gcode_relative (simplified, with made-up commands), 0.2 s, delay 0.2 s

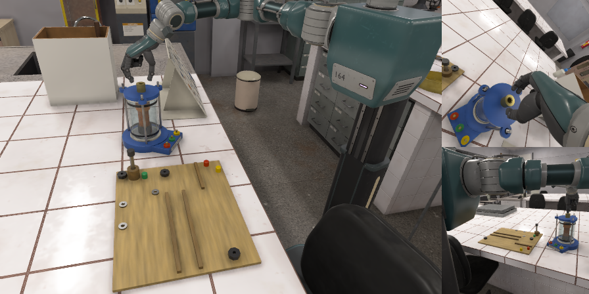R 512 -489 249, 1 -2 -100, 97 -25 2, 43, tips 15 18 124, 24 76 126, 7 76 125, -10 40 66, -21 39 59. Base. Camera 785 511 644, -43 -72 -55, -87 49 4

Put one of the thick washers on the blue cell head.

G91 G1 X0.0 Y0.0 Z0.0 A0.0 B0.0 C0.0 S69.9
M100 (thumb) 0.9 -10.5 -1.8
M100 (index) -3.0 8.1 -1.9
M100 (middle) 1.3 -6.0 -24.1
